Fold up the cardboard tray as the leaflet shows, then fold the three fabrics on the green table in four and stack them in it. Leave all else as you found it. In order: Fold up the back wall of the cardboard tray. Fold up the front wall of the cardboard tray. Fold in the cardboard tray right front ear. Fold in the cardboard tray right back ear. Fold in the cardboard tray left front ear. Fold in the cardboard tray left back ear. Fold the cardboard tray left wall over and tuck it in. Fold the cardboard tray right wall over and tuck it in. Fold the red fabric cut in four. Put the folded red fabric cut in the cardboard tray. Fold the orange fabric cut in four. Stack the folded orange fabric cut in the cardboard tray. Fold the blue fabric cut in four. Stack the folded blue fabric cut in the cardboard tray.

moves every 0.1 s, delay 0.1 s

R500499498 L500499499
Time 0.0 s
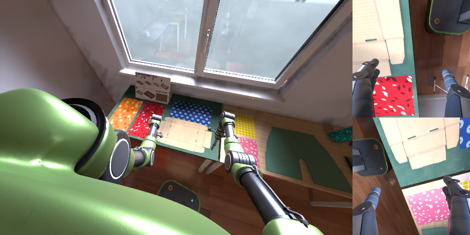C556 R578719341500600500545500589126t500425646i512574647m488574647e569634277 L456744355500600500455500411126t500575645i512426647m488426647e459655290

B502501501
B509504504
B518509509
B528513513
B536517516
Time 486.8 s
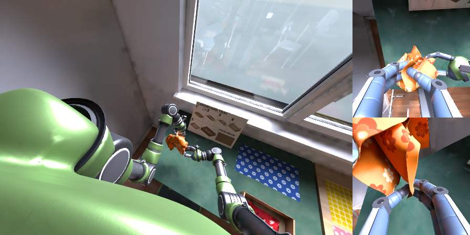C556 R518726324426545550565526572000t500492647i512506648m488504649e560656239 L507690341500600500582499443000t500499642i512487646m488483644e461658274

Rt500514493i500490495m500487494
Rt500525485i500480489m500479488
Rt500532477i500474484m500472483
Rt500532478i500474485
Rt500531479
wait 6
R501498498500500499500
R507489492502500494500
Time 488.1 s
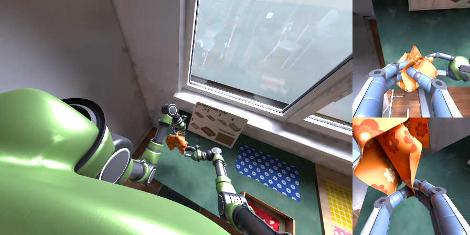C556 R518726324426546550565526572000t500494646i512505647m488504648e560656239 L507690341500600500582499443000t500499642i512487646m488483644e461658274

R515479485503501489500
R521471479505502485500
R522468478505502484500
R520467481505502485500
R517466487504502485500
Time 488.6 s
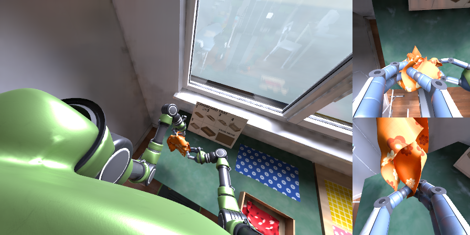C556 R526716318437556554569509572000t500494646i512505647m488504648e557659220 L507690341501600500582499443000t500499642i512487646m488484644e461658274

R515465490504502485500
R515465492504502485500
R514465491504502485500
R513465491504502486500
R509465494504502485500 L499499498501500500500
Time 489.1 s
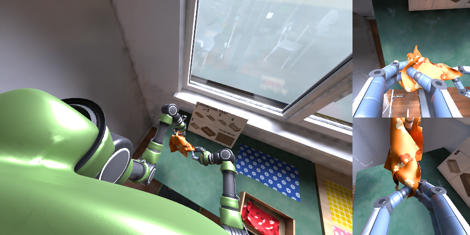C556 R533702314452565559571490569000t500495646i512505647m488504648e555659209 L507690341500600500582499443000t500499642i512487646m488484644e461658274

R506465498504503485500
R502466500503503484500
R501466501503504484500
R501467502503503484500
R500467502504503484500
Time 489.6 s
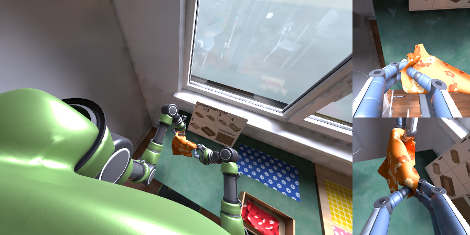C556 R535688314471571564570470565000t500495646i512504647m488503648e555658206 L507690341500600500582500443000t500499642i512487646m488484644e461658274

R498470504504503484500
R495472505504504485500
R493473506504504485500
R491474506504505485500
R491474506504504485500
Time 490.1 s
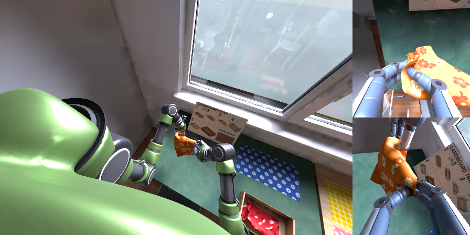C556 R533675317493572569563450559000t500495646i512504647m488503648e557659209 L507690341500600500582500443000t500499642i512487646m488484644e461658274

R491476506504504485500
R494482504503503490500
hold
hold
R500499499500500499500
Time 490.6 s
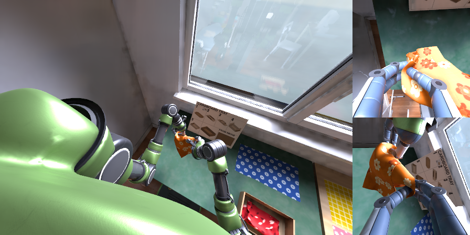C556 R532670319503570571559441555000t500495646i512504647m488503648e557659213 L507690341501600500582500443000t500499642i512487646m488484644e461658273

hold
hold
hold
hold
hold
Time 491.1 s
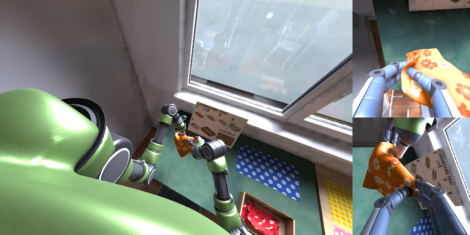C556 R532670319503570571559441555000t500495646i512504647m488503647e557659214 L507690341500600500582500443000t500499642i512487646m488484644e461658273

hold
hold
hold
hold
hold
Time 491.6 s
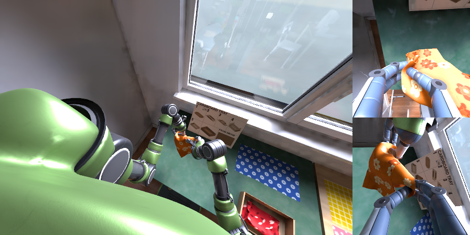C556 R532670319503570571559441555000t500495646i512504647m488503647e557659214 L507690341500600500582500443000t500499642i512487646m488484644e461658273

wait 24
R500499499 L500499499501499500500
R500498499501500499500 L499498500501498499500t500485490i500518492m500512496
R500497499501501498500 L499498500502498499500t500506499i500503497m500501499
L498498500502497498500t500526503i500488500m500490502
R500498499501501498500 L499499499503497498500t500528503i500484500m500487502
R501498499502500498500 L499499499503497498500t500528503i500482502m500487502
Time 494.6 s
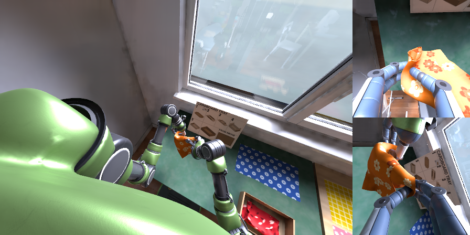C556 R532669319505570572558440554000t500495646i512504647m488503647e557659214 L506689341502600503584500446021t500517644i512480646m488477646e460659272

R501497499502500497500 L499500499503497499500t500514501i500490501m500493501
R501496499502501497500 L499499499503498498500i500497500
R506491499503503494500 L501498499506501495500t500501500
R513485499504504490500 L503497498510505492500
R517479499505506487500 L504498497513508489500
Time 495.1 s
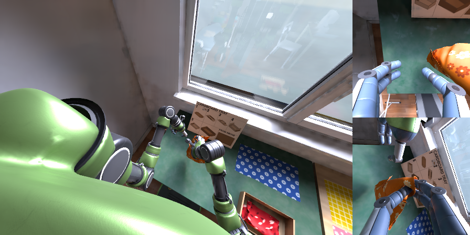C556 R534666319512566574555434551000t500495646i512504647m488503647e557659213 L507689341507599510584499446043t500531645i512471646m488471647e459659268

R519477499506506486500 L505498497515509488500
R519477499506507486500 L505498496515509488500
R520477499506507486500m500474485 L505497497516509488500
R520477499506507486500 L505498497515509488500
R520477499506507486500 L505498497515509488500
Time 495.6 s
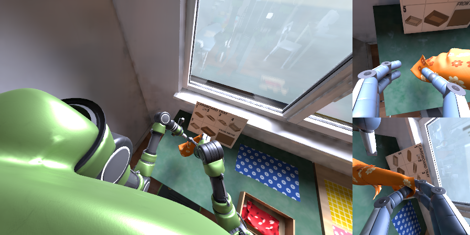C556 R543657319531556577545420540000t500495646i512504647m488503647e557659215 L509688341527592529576498435043t500531645i512471646m488471647e455658257

R520478499506507486500 L505498497515509488500
R519478499506507486500 L506498497515510488500
R519479500506507487500 L508499496513511487500
R520481501506507488500 L512501494511512485500
R520483502506507489500 L514503492509513485500
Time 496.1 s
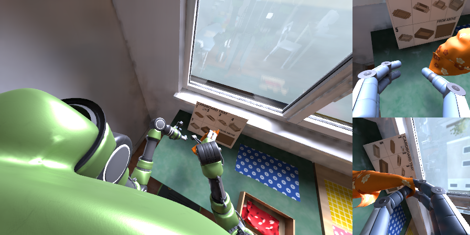C556 R551648320548542577532410529000t500495646i512504647m488503647e556659217 L513688340548578540565499424043t500531645i512471646m488471647e454657249

R520483502506507490500 L515504491509513485500
R520483503506507490500 L515503492509513485500
R520483502507508491500 L515503492508513485500
R520483502507508491500 L515503492508513485500
R520483502507508491500 L516503492508514485500
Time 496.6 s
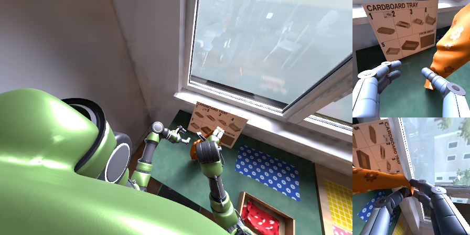C556 R561640321562526574520404517000t500495646i512504647m488503647e556659218 L521689337573558536547496412043t500531645i512471646m488471647e454657247

R520483502506507490500 L516504492509514485500
R520483502506507490500 L516504493509514485500
R520483503506507490500 L515504492508513485500
R519484502506507491500 L515503493507513486500
R513489501504505493500 L510501494505509490500
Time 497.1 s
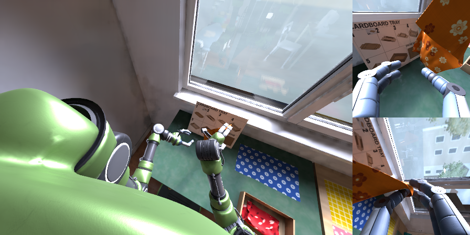C556 R569633323571512569509401508000t500495646i512504647m488503647e555659219 L527690334588539527530499405043t500531645i512471646m488471647e455658252

L506500497503505494500
hold
hold
hold
hold
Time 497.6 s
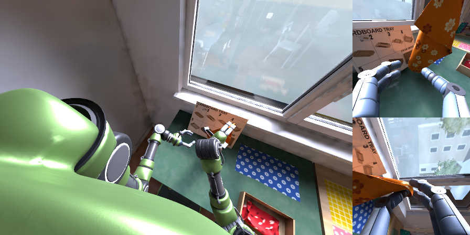C556 R571632323573509568506400506000t500495646i512504647m488503647e555659219 L529690333591534524526500403043t500531645i512471646m488471647e455658253

hold
hold
hold
hold
hold
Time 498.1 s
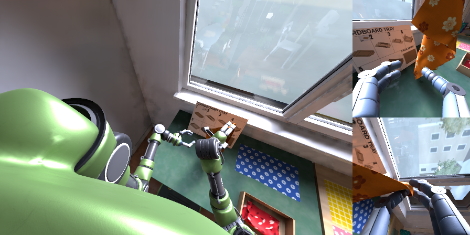C556 R571632323573509568506400506000t500495646i512504647m488503647e555659219 L529690333591534524526500403043t500531645i512471646m488471647e455658253

hold
hold
hold
hold
hold
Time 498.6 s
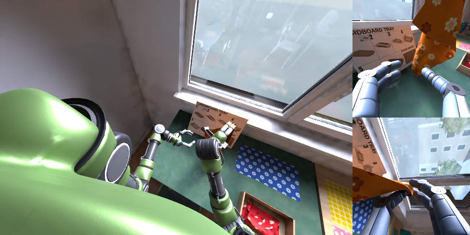C556 R571632323573509568506400506000t500495646i512504647m488503647e555659219 L529690333591534524526500403043t500531645i512471646m488471647e455658253

hold
hold
hold
hold
hold
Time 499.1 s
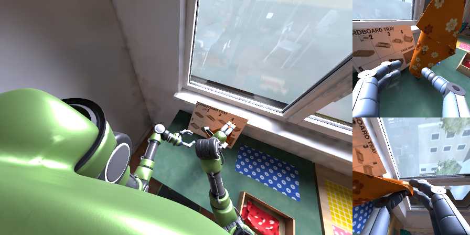C556 R571632323573509568506400506000t500495646i512504647m488503647e555659219 L529690334591534524526500403043t500531645i512471646m488471647e455658253

hold
hold
hold
hold
hold
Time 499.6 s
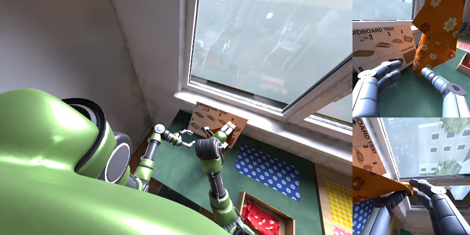C556 R571632323573509568506400506000t500495646i512504647m488503647e555659219 L529690334591534524526500403043t500531645i512471646m488471647e455658253

hold
hold
hold
hold
hold
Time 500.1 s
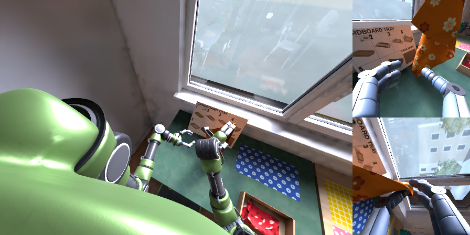C556 R571632323573509568506400506000t500495646i512504647m488503647e555659219 L529690334591534524526500403043t500531645i512471646m488471647e455658253

hold
hold
hold
hold
hold
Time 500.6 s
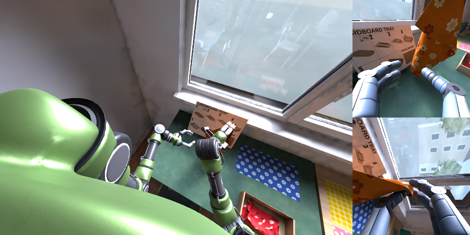C556 R571632323573509568506400506000t500495646i512504647m488503647e555659219 L529690334591534524526500403043t500531645i512471646m488471647e455658253

hold
hold
hold
hold
hold
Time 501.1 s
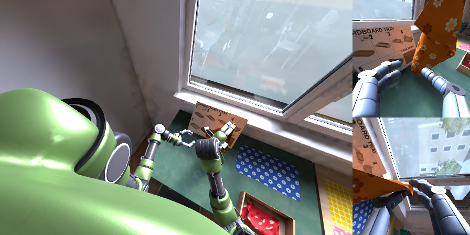C556 R571632323573509568506400506000t500495646i512504647m488503647e555659219 L529690334591534524526500403043t500531645i512471646m488471647e455658253

hold
hold
hold
hold
hold
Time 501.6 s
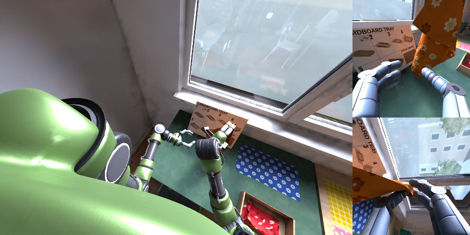C556 R571632323573509568506400506000t500495646i512504647m488503647e555659219 L529690334591534524526500403043t500531645i512471646m488471647e455658253

hold
hold
hold
R503500498500497500500 L502497496500502500500
R506500498500493500500 L505494494500503500500
R510501497500489500500 L509490491500505500500
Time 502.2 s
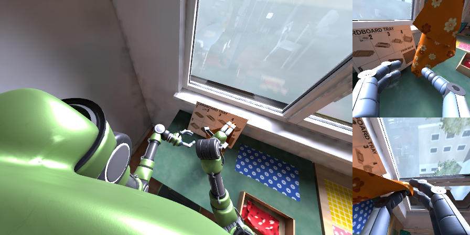C556 R571632323571509570506400507000t500495646i512504647m488503647e556659218 L529690333591534523525499403043t500531645i512471646m488471647e455658254

R512501496500487500500 L511488490501506500500
R513502496500485500500 L513486489501507499500
R514502496500484500500 L513485488500507499500
R515502496501482500500 L514484488500508499500
R515501495501481500500 L515484487500508499500
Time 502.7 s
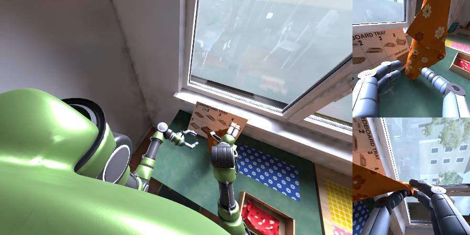C556 R577633322552509585504400508000t500495646i512504647m488503647e558658206 L535683328593533513514500401043t500531645i512471646m488471647e455658256

R516502495500480500500 L515483486500509499500
R516502495500480500500 L516482486500509499500
R517502496500480500500 L516481486500509499500
R517501496501480500500 L516482486500509499500
R517502497500480500500 L516483486500509499500
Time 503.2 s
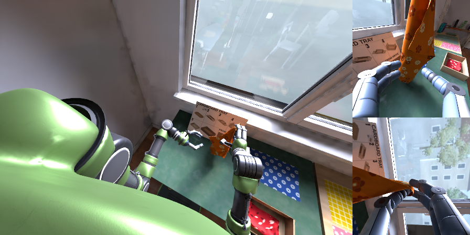C556 R583634322528509596502400509000t500495646i512504647m488503647e552657198 L541677323595532503503500400043t500531645i512471646m488471647e455659259

R517502497500481500500 L515483487500509499500
R516501497500481500500 L515483487500508499500
R515501497500482500500 L514484487500508499500
R514501497501483500500 L513485488500507499500
R513501497500485500500 L512486489500507499500
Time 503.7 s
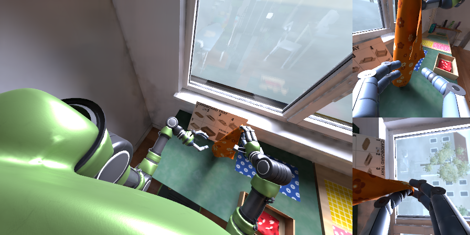C556 R589635321501509600500400509000t500495645i512504647m488503647e549658205 L548670317595531491491500400043t500531645i512471646m488471647e456659263

R511501498500487500500 L511488490500506500500
R509500498500489500500 L509490491500505500500
R506500498500492500500 L506493494
L502496497500502499500
hold
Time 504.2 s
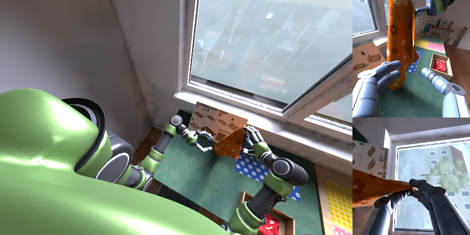C556 R592635320486509599499400509000t500495645i512504647m488503647e552659211 L551667314594531485485500401043t500531645i512471646m488471647e458659266

hold
hold
hold
hold
hold
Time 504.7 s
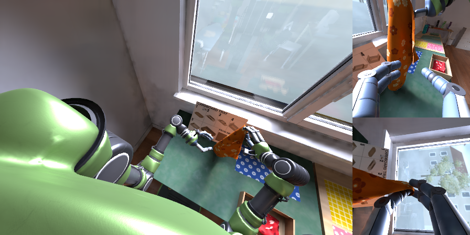C556 R592635320486509599499400509000t500495645i512504647m488503647e552659211 L551667314594530485484500401043t500531645i512471646m488471647e458659266

hold
hold
hold
hold
hold
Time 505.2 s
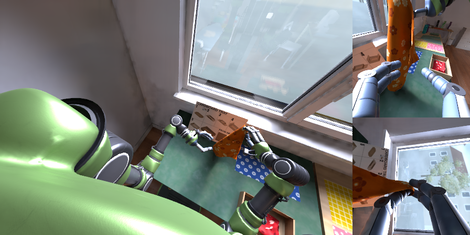C556 R592635320486509599499400509000t500495645i512504647m488503647e552659211 L551667314594530485484500401043t500531645i512471646m488471647e458659266

hold
hold
hold
hold
hold
L513503496t500496500i500504500m500505500
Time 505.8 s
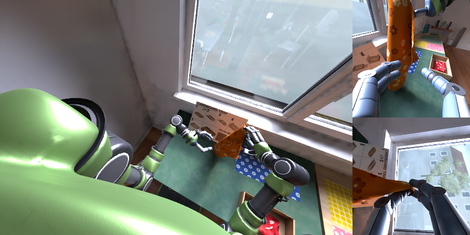C556 R592635320486509599499400509000t500495645i512504647m488503647e552659211 L551667314594530485484500401043t500531645i512471646m488471647e458659266

L527507494
L538511491t500496500m500505500
L541512490i500501500m500502500
L538510490t500491498i500506499m500507498
L533509491t500498499i500501500m500502499
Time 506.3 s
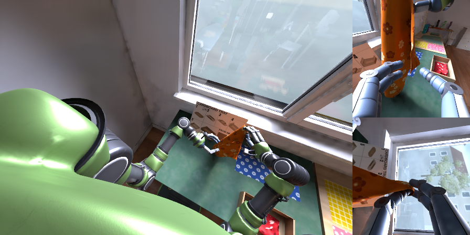C556 R592635320486509599499400509000t500495645i512504647m488503647e552659211 L565671311594530485484499401032t500525645i512475646m488476646e461659270

L526507492t500493498i500506499m500506498
L520506494t500503501i500499501m500497501
L512503496
hold
Lt500502501
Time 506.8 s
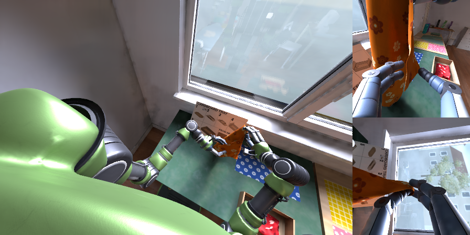C556 R592635320486509599499400509000t500495645i512504647m488503647e552659211 L573673309594530485484500401030t500524645i512477646m488477646e464658272

Li500499500
hold
hold
hold
hold
L498499499
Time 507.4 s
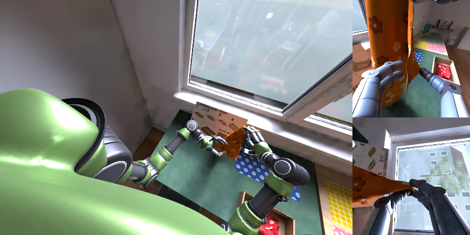C556 R592635320486509599499400509000t500495645i512504647m488503647e552659211 L573673309594530485484500401032t500525645i512476647m488476646e464658272

hold
hold
hold
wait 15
L500500500t500495500i500505500m500505500
hold
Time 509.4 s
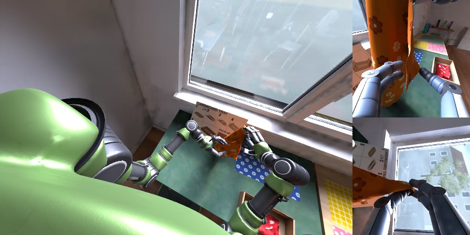C556 R592635320486509599499400509000t500495645i512504647m488503647e552659211 L573673309594530485484500401028t500523646i512478647m488478646e464658272

L501501501t500495500i500505500
L501501501t500495500i500505500m500505500
Lt500495500i500505500m500505500
L500500501t500495500i500505500
Lt500495500i500505500m500505500
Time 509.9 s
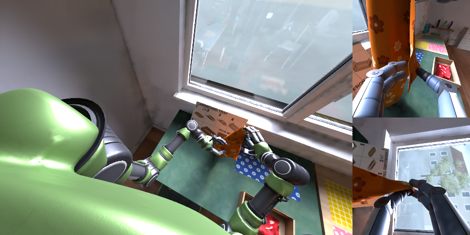C556 R592635320486509599499400509000t500495645i512504647m488503647e552659211 L574673310594530485484500401014t500516646i512485647m488485646e464658273

Lt500495500i500505500m500505500
Lt500495500i500505500
Lt500495500i500505500m500505500
Lt500495500i500505500m500505500
Lt500495500i500505500m500505500
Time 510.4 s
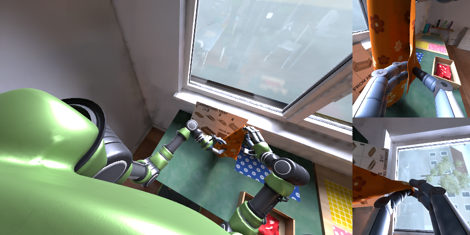C556 R592635320486509599499400509000t500495645i512504647m488503647e552659211 L574673310594530485484500401001t500509646i512491647m488491647e465658273

Lt500495500i500505500m500505500
Lt500495500i500505500m500505500
Lt500494500i500506500m500506500
Li500506499m500507499
Lt500491496i500508497m500508497
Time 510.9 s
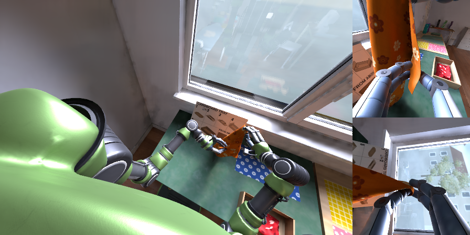C556 R592635320486509599499400509000t500495645i512504647m488503647e552659211 L574673310594530485484500401000t500506648i512494648m488494648e465658273

Lt500478488i500518491m500517491
Lt500469479i500526485m500525485
Lt500468477i500527484m500527484
Lt500469478m500526485
Lt500470480
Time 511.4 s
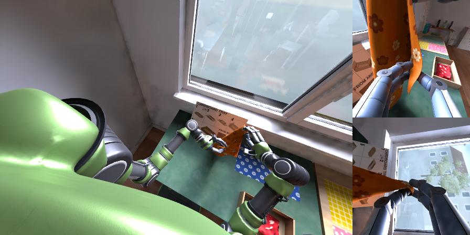C556 R592635320486509599499400509000t500495645i512504647m488503647e552659211 L574673310594530485485500401000t500503645i512496647m488496647e465658273

hold
hold
hold
hold
hold
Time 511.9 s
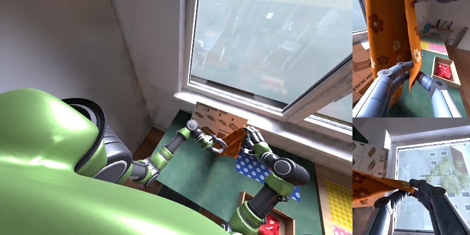C556 R592635320486509599499400509000t500495645i512504647m488503647e552659211 L574674310594530485484500401000t500502645i512497647m488496647e464658273

hold
R499500500501503499500 L497501503504500500500
R499501499501506499500 L496502506508499499500
R499502498501509500500 L494503510512499499500
R499503498501511500500 L494503513514499499500
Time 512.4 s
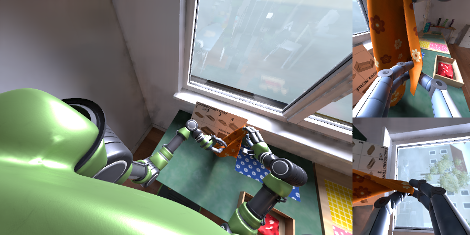C556 R593636320493508599499400508000t500495645i512504647m488503647e550658209 L572674313594531488485509401000t500502645i512497647m488496647e464658273

R498503497501513500500 L493503515516499499500
R498503498501514499500 L492503518517499499500
R498504497500515499500 L491502521519499499500
R498504496500516500500 L491500524520499499500
R498504495501517500500 L490498526521498500500
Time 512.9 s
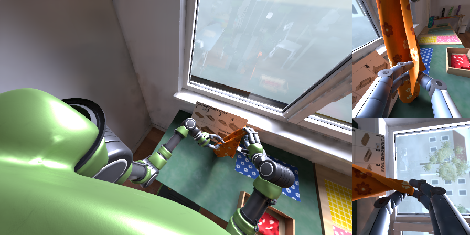C556 R593638319512508599500400508000t500495645i512504647m488503647e547657201 L570675320595531497486531406000t500502645i512497648m488496647e464658273

R497504494501517500500 L490494528521498499500
R496503493501518499500 L490490529522498499500
R495503491501518499500 L491487529523498499500
R494502489501519499500 L492482529524498499500
R494502487501519500500 L493478528524498499500
